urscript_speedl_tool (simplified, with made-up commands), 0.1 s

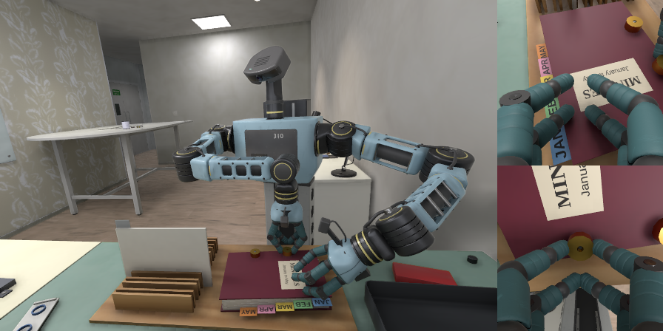R 84 379 578, 0 100 0, -98 0 20, 18, tips 18 -17 130, 19 17 131, -19 5 125, -19 -5 126. L 96 367 434, -74 62 26, 33 0 94, 12, tips 18 14 131, 19 -14 131, -19 -14 131, -19 13 131. Base. Camera 438, -2 24 97, 100 6 0

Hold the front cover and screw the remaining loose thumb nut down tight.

right: speedl(in_tool([0.008, -0.041, 0.000, 0.00, -0.01, 2.24]), a=5)
right: rq_move(248)
right: set_thumb([0.000, 0.000, 0.000])
right: set_index([0.000, -0.014, -0.013])
right: set_middle([0.000, 0.000, 0.000])
right: set_ring([0.000, 0.000, 0.000])
left: speedl(in_tool([0.000, 0.000, 0.000, 0.00, 0.00, 0.00]), a=5)
left: rq_move(228)
left: set_thumb([0.000, 0.000, 0.000])
left: set_index([0.000, 0.000, 0.000])
left: set_middle([0.000, 0.000, 0.000])
left: set_ring([0.000, 0.000, 0.000])
set_base([0.000, 0.000, 0.00])
